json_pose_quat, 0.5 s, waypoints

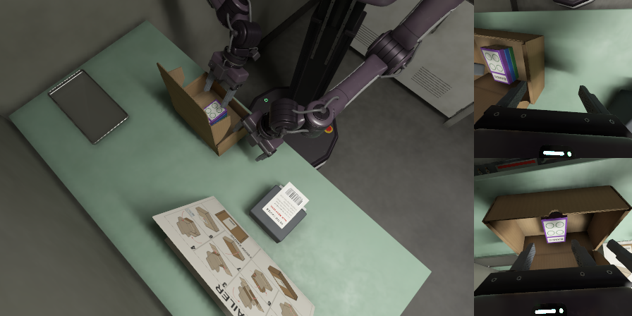R 362 -219 109, 53 -18 -83, 33 94 1, 69. L 447 -62 87, 12 -34 -93, 36 89 -28, 100. Base. Camera 768 60 902, -30 -15 -94, -47 88 1
{"right": {"position": [0.362, -0.219, 0.109], "rotation": [0.288, 0.163, 0.943, -0.046], "gripper": 0.069}, "left": {"position": [0.447, -0.062, 0.087], "rotation": [0.092, 0.170, 0.968, -0.160], "gripper": 0.100}, "base": [0.000, 0.000, 0.000]}

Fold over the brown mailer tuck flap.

{"right": {"position": [0.359, -0.220, 0.118], "rotation": [0.288, 0.163, 0.942, -0.048]}, "left": {"position": [0.448, -0.062, 0.087]}}
